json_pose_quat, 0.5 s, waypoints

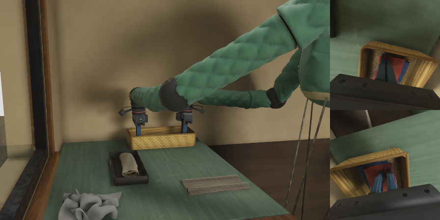R 714 -240 50, 8 1 -100, -61 79 -4, 11. L 898 -99 50, 3 -3 -100, 62 -79 4, 3. Base. Camera 141 1219 467, 41 -89 -18, -91 -42 1
{"right": {"position": [0.714, -0.240, 0.050], "rotation": [0.041, -0.324, 0.945, -0.007], "gripper": 0.011}, "left": {"position": [0.898, -0.099, 0.050], "rotation": [0.020, 0.945, 0.326, 0.007], "gripper": 0.003}, "base": [0.000, 0.000, 0.000]}

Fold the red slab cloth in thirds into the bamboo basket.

{"right": {"rotation": [0.043, -0.324, 0.945, -0.009], "gripper": 0.026}, "left": {"position": [0.899, -0.099, 0.050], "rotation": [0.021, 0.945, 0.326, 0.007], "gripper": 0.022}}
